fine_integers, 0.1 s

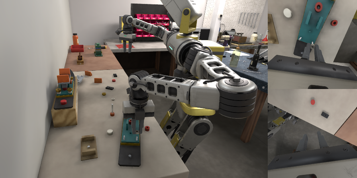R 336 -389 212, 0 0 -100, 81 -59 0, 34. L 282 339 72, 0 0 -100, -99 -13 0, 16. Base. Camera 319 908 514, -3 -91 -42, -100 1 3
33649,-38943,21166,28001,14245,-76,3416,28213,33887,7231,23577,-20697,0,1566,0,0,0

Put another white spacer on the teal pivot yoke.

33655,-38938,21164,28002,14245,-78,3416,28231,33946,6187,23573,-20689,10,0,2,5,2
